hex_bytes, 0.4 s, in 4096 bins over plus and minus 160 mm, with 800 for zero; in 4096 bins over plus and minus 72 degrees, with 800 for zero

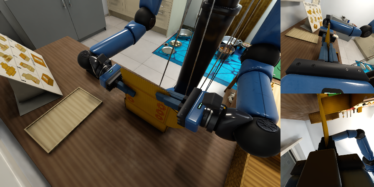R -16 376 312, 82 21 -52, 54 -2 84, 11. L 69 299 236, -76 20 62, 59 -18 79, 7. Base. Camera 1308, 2 78 63, 100 -2 0

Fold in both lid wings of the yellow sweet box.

82382C811800800800FF779F7FF5CC8E48227E4775800800800
